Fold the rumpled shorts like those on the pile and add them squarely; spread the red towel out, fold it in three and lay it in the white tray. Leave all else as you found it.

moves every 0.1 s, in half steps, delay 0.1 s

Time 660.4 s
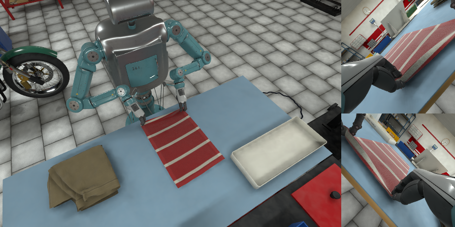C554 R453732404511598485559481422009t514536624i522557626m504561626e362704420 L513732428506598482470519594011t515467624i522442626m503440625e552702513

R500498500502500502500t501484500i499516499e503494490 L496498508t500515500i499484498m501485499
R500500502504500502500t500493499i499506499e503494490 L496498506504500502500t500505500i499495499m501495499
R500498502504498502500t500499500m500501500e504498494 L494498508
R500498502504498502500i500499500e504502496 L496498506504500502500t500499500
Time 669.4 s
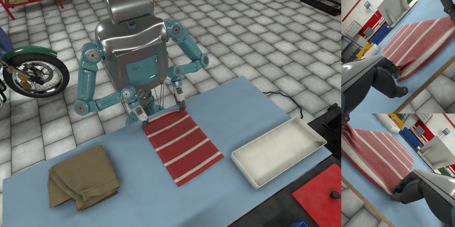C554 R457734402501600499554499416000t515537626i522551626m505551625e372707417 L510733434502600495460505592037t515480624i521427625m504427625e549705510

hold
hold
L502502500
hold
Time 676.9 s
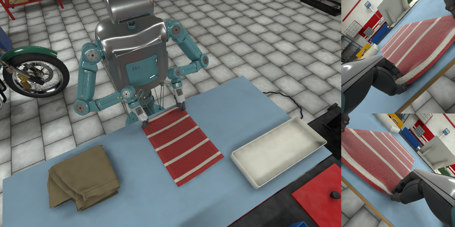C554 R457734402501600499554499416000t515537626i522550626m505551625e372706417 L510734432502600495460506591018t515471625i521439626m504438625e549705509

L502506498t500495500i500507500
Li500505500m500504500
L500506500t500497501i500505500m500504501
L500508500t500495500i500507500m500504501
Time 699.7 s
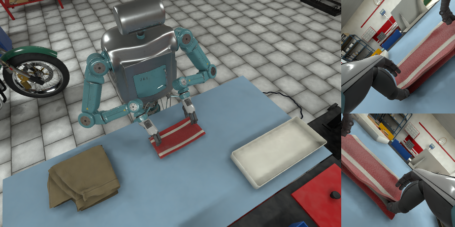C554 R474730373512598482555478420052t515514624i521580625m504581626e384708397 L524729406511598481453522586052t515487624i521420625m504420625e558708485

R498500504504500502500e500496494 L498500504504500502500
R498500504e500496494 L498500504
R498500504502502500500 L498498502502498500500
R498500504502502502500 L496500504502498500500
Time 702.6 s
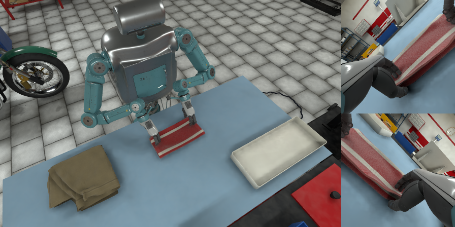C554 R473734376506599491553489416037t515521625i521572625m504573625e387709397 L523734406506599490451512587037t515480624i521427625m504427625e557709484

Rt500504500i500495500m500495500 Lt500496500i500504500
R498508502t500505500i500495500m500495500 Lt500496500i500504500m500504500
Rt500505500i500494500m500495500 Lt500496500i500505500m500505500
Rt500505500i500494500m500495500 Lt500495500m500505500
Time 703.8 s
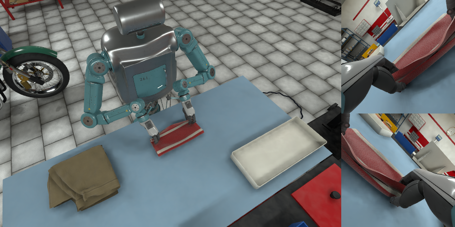C554 R473733376506599491554489416016t515530625i521561626m505561626e387709397 L523733406506599489451512586015t515468625i522438626m505438626e557709484

R500512496t502519494i499486496m500494498 Lt500492499i500503499m500501499
Rt503529488i499479492m500491496 L502512498502500500500t500489497i499509497m500504498
R500512496t503529488i499480491m500491496 Lt501479492i499516494m500507497
R500514496i499481492 L502512498t503470487i498522491m500510496
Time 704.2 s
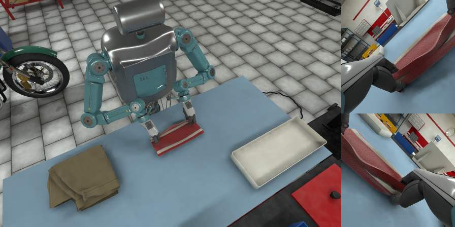C554 R474734375507599490553488416007t515536623i521557625m504558624e387709397 L524734405506599489451513586007t516463625i521442626m504440625e557709484

R500514496500500502500 L502512498502500500500t502472487i498521491m500510496
R500514496 L502512498m500508497
R500514494i499481492m501492497 L506512498
R500516494500500500500 L506512496
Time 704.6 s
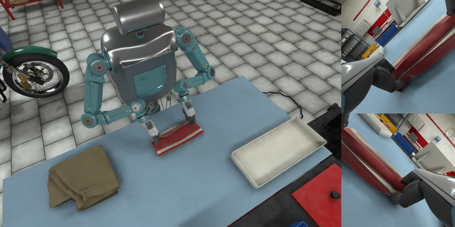C554 R474734375507599490554487416006t515536623i521557625m504558624e387709397 L523734405506599489451513587003t515462624i516444625m504443624e557709484

R500516494 L506512496500498500500
R500516496t502526489 L506512496
R502518494m500492497 L506512496
R502518494500500502500 L506514494
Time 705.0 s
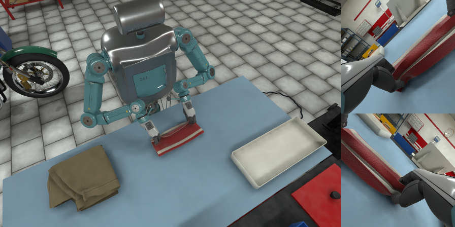C554 R474733374508599489553486417005t517536624i525555625m505557624e387709397 L524734404506599488451513586003t515462624i516444625m504444624e557709484

hold
hold
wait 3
R500508494 L506502496502500498500
R502496492500500502500 L508490495500502498500e510492493
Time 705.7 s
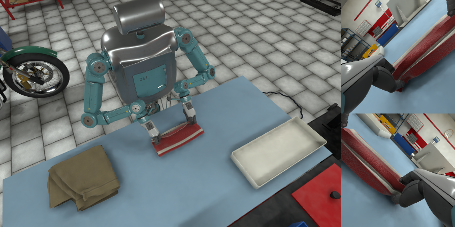C554 R475733374508599488553486417005t517536624i525555625m505557624e387709397 L524734404506599488451513586003t515462624i516444625m504444624e557709484

R503482488498500500500 L511476491498502498500
R505466488e509490483 L511462489496502496500
R505452486494500498500t501527489i494482492m500492497e513488479 L509452487494504496500
R507448486492500496500e513490479 L509448483492504496500
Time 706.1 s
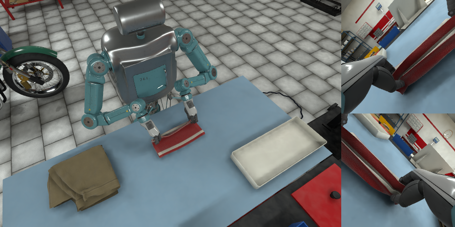C554 R476727371508599487553484417005t516536624i523556626m505556624e389708393 L526726401508599486454517587002t515461624i516444625m504444624e559707480

R507448484490500495500i496480491 L511446481492504496500
R505446480490500495500t504527488i502479491m500492496 L513446481492504496500
R505446478492502496500 L513448479490504495500
R509448479492502494500m500491496 L513448479490504495500i503520492
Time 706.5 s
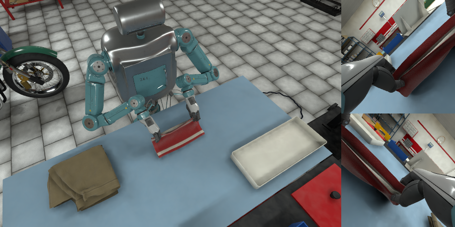C554 R477715367512597481552477418005t516536624i522556626m504556625e393706389 L529715397511597479457523587002t515461624i516443625m504444624e561704475

R511450479490500493500i498479491 L513450477490504495500
R509450479490500495500 L514452475492502496500e512480473
R509452477492500496500 L514452473492502496500t502473488m501507497e512478471
R512452475492500496500t503528488i499478491m500491496 L516452471490502495500e512480473
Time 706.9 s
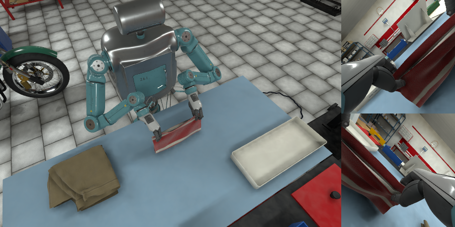C554 R480705363516595475551470419005t516536624i521556626m504556625e397703385 L532704391514595473460530586002t518461624i521444626m504445624e563700469

R514454475492502496500 L516452471490502495500
R514454475492502496500i499478490 L516454471492502496500i498521491m500507497
R512458475492502494500t504529488i501478490m501491496 L516458471492502498500
R511464477492500496500i500477490 L514464473492502498500
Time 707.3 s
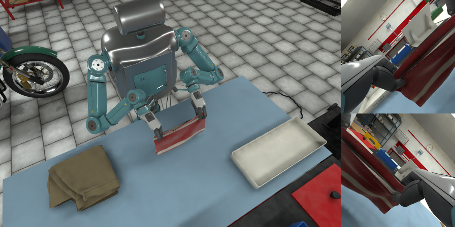C554 R482696358518594470549465420005t515536624i521556626m504556625e401701381 L535695386516593468462536585001t520461624i524444626m505445624e565698464

R509472481494500496500m501490495 L511472479494502498500t498472487
R507478484494500498500 L509478485494502498500t498472487i493519491m500506497
R504488492t502529487 L504488492
Re498494494 L502496496
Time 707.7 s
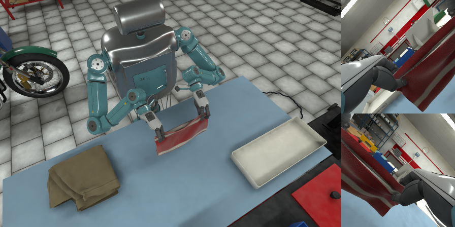C554 R484690354520592466548460422005t516536624i523556627m504556625e404698379 L537689381517592463463540584001t520461624i525445626m504447623e566695461

Li494520491
hold
hold
hold
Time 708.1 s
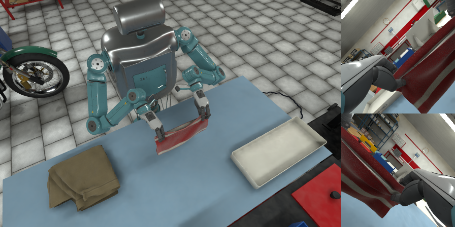C554 R484690354520592466548460422005t516536624i523556627m504556625e404698378 L537689381517591463463540584000t519461624i524444626m504447623e566695461

hold
hold
hold
hold
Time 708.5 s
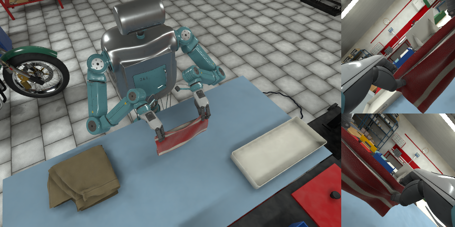C554 R484690354520592466548460422005t516536624i523556627m504556625e404698378 L537689381517591463463540584000t519461624i524444626m504447623e566695461

hold
hold
hold
hold
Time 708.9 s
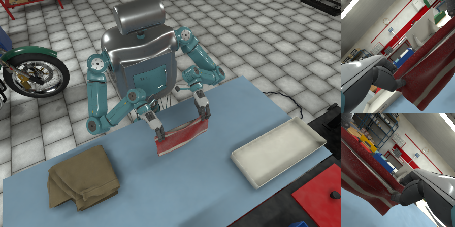C554 R484690354520592466548460422005t516536624i523556627m504556625e404698378 L537689381517591463463540584000t519461624i524444626m504447623e566695461

hold
hold
B500502500
B500508500
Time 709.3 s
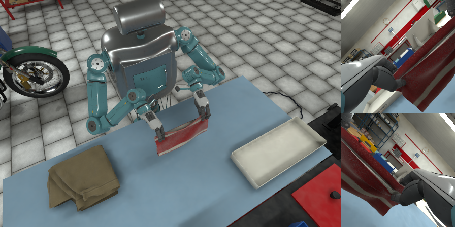C554 R484690354520592466548460422005t516536624i523556627m504556625e404698378 L537689381517591463463540584000t519461624i524444626m504447623e566695461

B502517500
R502500502500500500500 B503528500
R504500500 B504537500
B505545499
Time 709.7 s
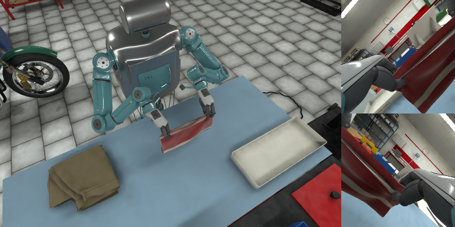C554 R492690357520592466548460422005t516536624i523556627m504556625e410698381 L545689384517592463463540584000t519461624i524444626m504447623e572695464

B506552499
B506558500
B507563500
B507566499
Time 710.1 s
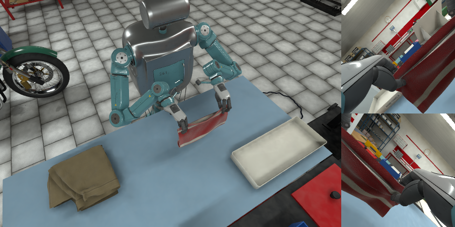C554 R515690365520592466548460422005t516536624i523556627m504556625e431698389 L567689393517592463464540584000t519461624i524444626m504447623e593695471

B507567499
B507567500
B507566500
B507563499
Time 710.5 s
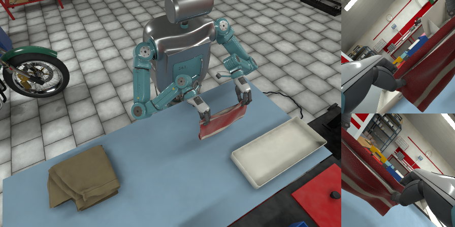C554 R542690376520592466548460422005t516536624i523556627m504556625e458698400 L595689403517591463464540584000t519461624i524444626m504447623e620695482

B507559499
B506553500
B505546500
B504538500
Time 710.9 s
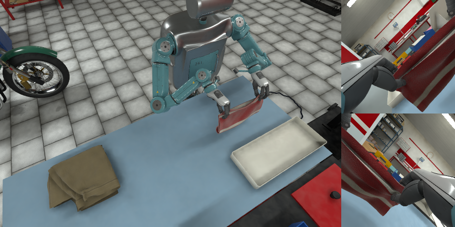C554 R566690385520592466548460422005t516536624i523556627m504556625e483698409 L618690412516592463464540584000t519461624i524444626m504447623e645695491

B503530500
B502521500
B501511499
hold
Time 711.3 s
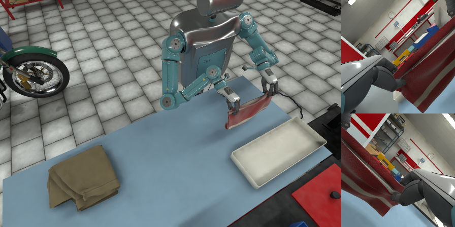C554 R577690390520592466548460422005t516536624i523556627m504556625e497698414 L630690417516591463464540584000t519461624i524444626m504447623e659695497

hold
hold
hold
hold
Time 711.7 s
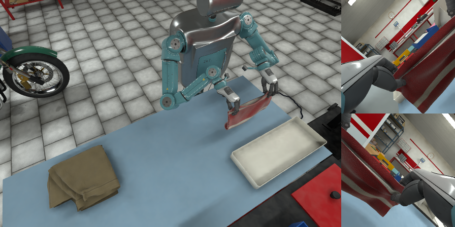C554 R576690389520592466548460421005t516536624i523556627m504556625e496698414 L629689416517592463464540584000t519461624i524444626m504447623e658695496

hold
hold
hold
hold
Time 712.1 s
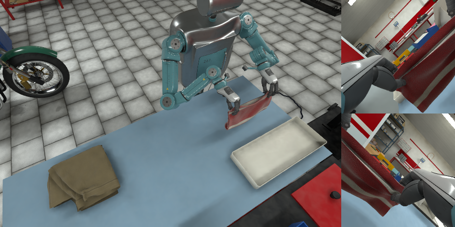C554 R577690389520592466548460421005t516536624i523556627m504556625e496698414 L629689416517591463464540584000t519461624i524444626m504447623e658695496

hold
hold
hold
R507496490 L507496490498500500500
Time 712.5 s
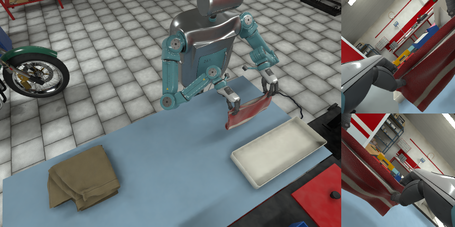C554 R577690389520592466548460421005t516536624i523556627m504556625e496698414 L629689416517591463464540584000t519461624i524444626m504447623e659695496

R513492481498500498500 L513492481
R520488469494498498500 L520490471496500498500
R524486461494498496500 L522488463494500498500
R527486456494498496500 L527488456494502498500
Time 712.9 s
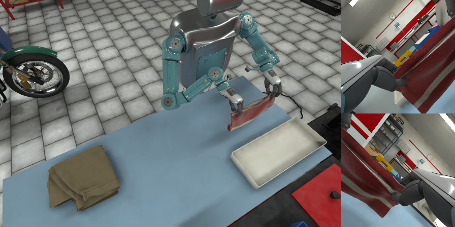C554 R580688383522591464547458423004t516536624i523556627m504556625e498696413 L633687411518590461464543583000t519461624i524444626m504447623e659693495

R531488452492498496500 L531488452492502498500
R531488450492500496500 L531488450492500498500
R531490448492500496500 L531490450492500498500
R529490448492498496500 L529492450492502498500i496521490
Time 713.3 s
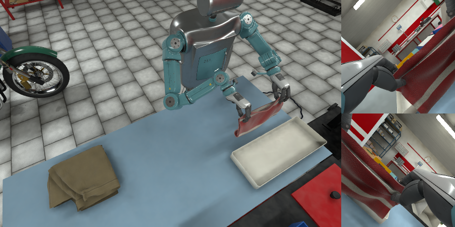C554 R586686374524589460547453425004t516537624i523556627m504556625e501695411 L639685401519588457466547581000t519461624i524444626m504447623e659692493

R529494448492498494500e509486489 L529494450492502498500e503488488
R529496448492498494500 L529498448492500498500e501488486
R527498448492498496500 L529500448492500498500i498522490
R527500446492498496500 L529500448490500495500
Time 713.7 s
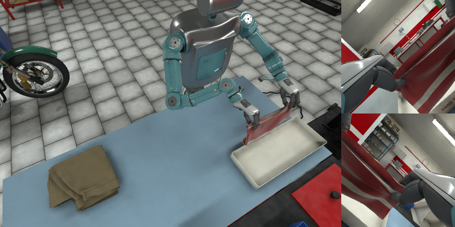C554 R593684363528586456546448428004t516537624i523556627m504556626e504692409 L645684390520586452467552579000t518460624i521444626m504447623e659689490

R527502446490500493500 L529500446490500495500
R529504446490500493500 L529504446490500495500
R527506446490500493500 L529506446490500495500
R527508446490500493500 L527508446488500497500
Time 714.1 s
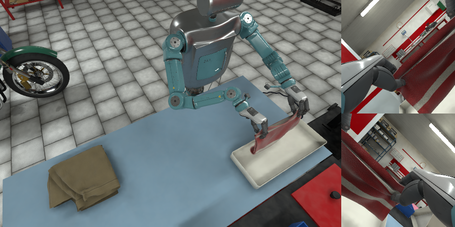C554 R600685349531581451544442432004t516537624i523556627m504556626e509690408 L652685377523581447469558575000t518460624i521443626m504447623e657688485

R527508446490500493500 L527508446488500497500
R527510450490500493500 L527510450490500495500
R525512451490500495500 L527512452490500495500
R523520453492500496500 L525520453492500498500e485492477
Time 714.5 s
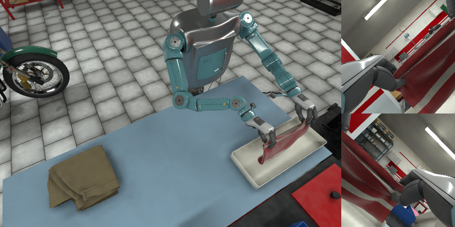C554 R606687338534577446541436435004t516537624i523556627m504556626e515688408 L658687365525577441471564571000t518460624i521443626m504447623e653687480

R523528453492500496500 L523528455492500498500e483494477
R521534459494500496500 L521534459492500498500
R518534465494500496500 L518534465494500498500
R514528473 L514528473494500498500
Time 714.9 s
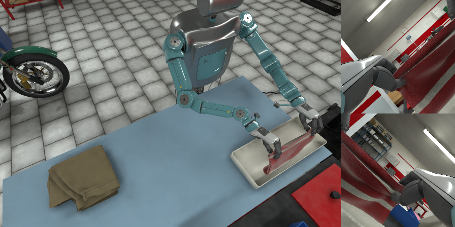C554 R610693330536574443540433438004t516537624i523556627m504556626e520687409 L662693357526574438472567568000t518460624i521443626m504446624e650686476

R511524483496500498500 L511524481
R505514490 L505514490498500498500
L502504498
hold
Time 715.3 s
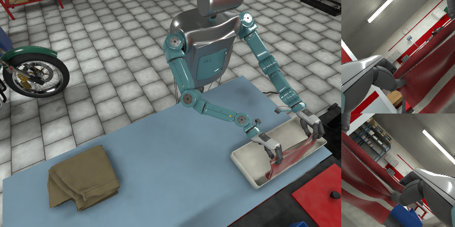C554 R612697326537572442539431439004t516537624i523556627m504556626e525687410 L664697353527572436473569567000t518460624i521443626m504446624e647686473

hold
hold
hold
hold
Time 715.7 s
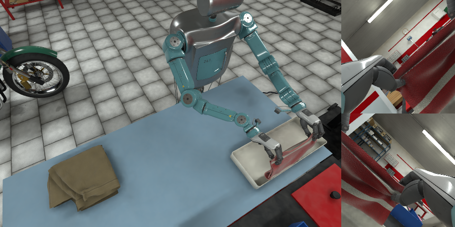C554 R612697326537572442539431439004t516537624i523556627m504556626e525687410 L664697354527572436473569567000t518460624i521443626m504446624e647686473

R500498500
R498496498
hold
hold
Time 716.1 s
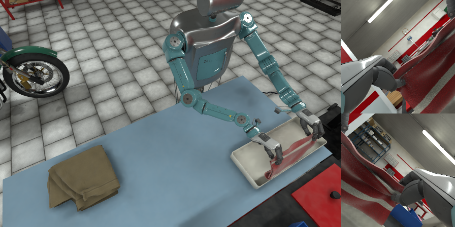C554 R612697326537572442539431439004t516537624i523556627m504556626e524687410 L664697354527572436473569567000t518460624i521443626m504446624e647687473

R500500500
hold
hold
hold
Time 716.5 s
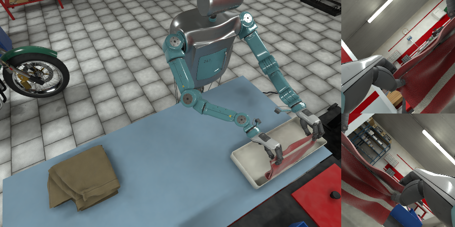C554 R612697326537572442539431439004t516537624i523556627m504556626e524686410 L664697354527572436473569567000t518460624i521443626m504446624e647686473

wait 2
R498502506 L498500506502500502500
R493504514502500502500 L493502512
R491508517504500504500 L491504517504500502500
R491510517506500504500 L493508518506500502500
R495518512506500502500e488500497 L495516512508500502500
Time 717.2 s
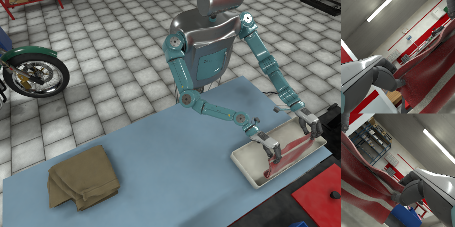C554 R610698329536574443540433438004t516537624i523556627m504556626e522688410 L663697356526574438472567568000t518460624i521443626m504446624e648688476

R498524506506500502500e494498498 L498522504508500502500
R500528500506498504500 L500528500506500504500
R500534500506498504500 L500532500506500502500
R500534500504500502500 L500536500506500502500
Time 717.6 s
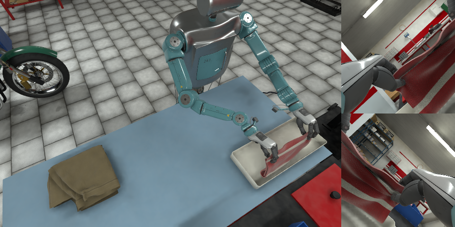C554 R610702330534577446542436435004t516537624i523556627m504556626e521688410 L662702357524577441470564571000t518460624i521443626m504447624e648688476

R500536500504500502500 L500534500506500502500
R500532502506500504500 L500532502508500502500
R498528504510500507500 L498530504510500505500
R495526510510500507500 L496528508510500505500
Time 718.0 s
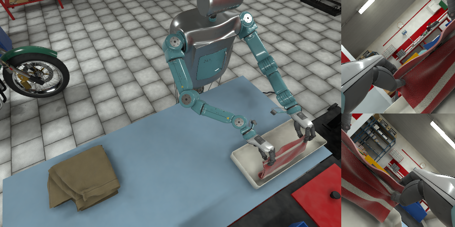C554 R610711331532580450544441432004t516537624i523556627m504556626e523689411 L662710358522581446469559575000t518460624i521443626m504447623e646689475

R493526514510500507500 L493526514510500505500
R491526517510500507500 L491526517512500505500
R491524517510500507500 L491524519512500505500
R489526519512500507500 L491524519512500505500
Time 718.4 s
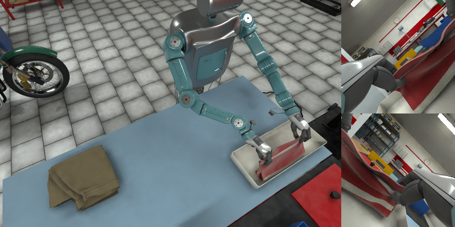C554 R608715333529585455546447429004t516537624i523555627m504556626e522689411 L661715360520585451467553578000t518460624i521443626m504447623e647689476

R489526519512500507500 L491524519512500505500
R491524519512500507500 L489524519512500505500e510500507
R491522517511500509500 L489524517514500505500
R491520517513500509500t503530487 L493522518514500507500
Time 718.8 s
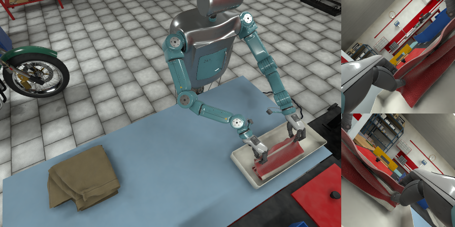C554 R606722338524590463548456424004t516536624i523555626m504555625e520691412 L658721365517590460465544583000t518460624i521444626m504447623e648690478

R491520517513500509500 L491520517514500507500
R491520517512500507500 L491520517514500505500
R491518517510500507500m500490495 L491518517512500505500
R493514514510500507500 L493514514510500505500
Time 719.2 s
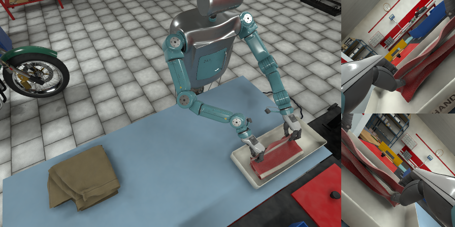C554 R604726342518594471551466421004t516536625i523555626m504555625e519692412 L656726369513594469464534587000t518460624i521444626m504447623e649690479

R495510510508500504500 L495510510508500502500
R498506504i496478490
hold
Rt503531486 L500500500
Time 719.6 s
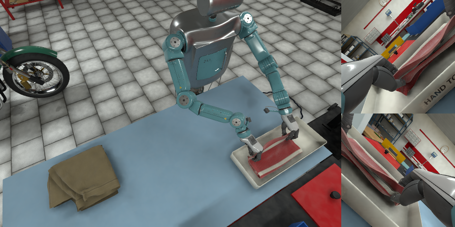C554 R603728344516595475551470419004t516536625i523554626m503555625e519692412 L655728371511596473463529588000t518461624i521444626m504447623e649690479

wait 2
R500498500502500502500i496479490 L500498500502500502500i498521491
R500496502t501520492i497489495m501498498 L500498502504500502500t499484493i499511495m500498500
R500496502504500502500t500498498i499509499m501512500 L500496500504500502500t497506499i499492499m500486502
R498496500504500502500t499482500i499521499m501521500 L500496500504500500500t496522501i499483500m500477502
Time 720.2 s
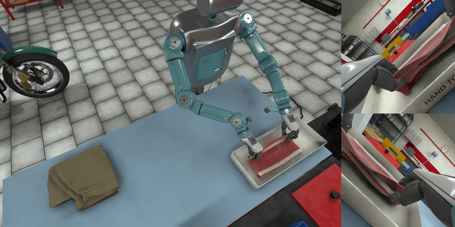C554 R603728344515596476552471419004t516535625i522554626m503554625e519691412 L655727371510596474463528589000t519461624i523444626m504447623e649690479

R498496500504500502500t500479500i499521499 L500496500504500500500t497525500i499479499m500479501
R500496500504500502500t500480500i499519499m500515500 L498498502504500502500t498521500i500482499m500486500
R500496500504500502500t500492500i500508500m500506501 L498496502504500502500t499508499i500492499m500495500
R500496500504500502500i500502500 L500496500504500502500t500501500i500498500
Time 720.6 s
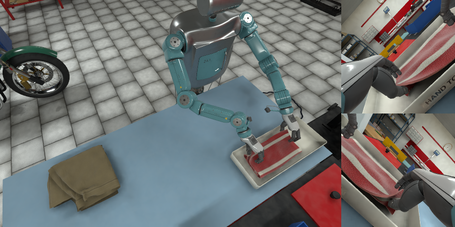C554 R602727344514597479552475418043t515518625i521576625m504575625e519690411 L655727372510597477463525589044t515483624i521424625m504424625e649689478

R500496502504500502500t500501500 L500496500504500502500
R500496502504500502500 L500496500504500502500
R500496500504500502500t500501500i500499500 L500496500504500502500
R500496500504500502500m500500499 L500496500504500502500
